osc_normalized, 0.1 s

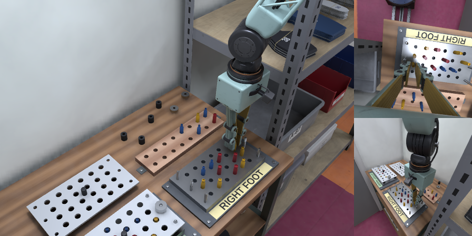R 690 391 910, 0 0 -100, -20 98 0, 17. Base. Camera 153 950 1688, 61 -41 -68, -54 -84 1

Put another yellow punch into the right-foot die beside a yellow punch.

[0.000, 0.000, 0.000, 0.000, 0.000, 0.000, 0.71, 0.000, 0.000, 0.000]
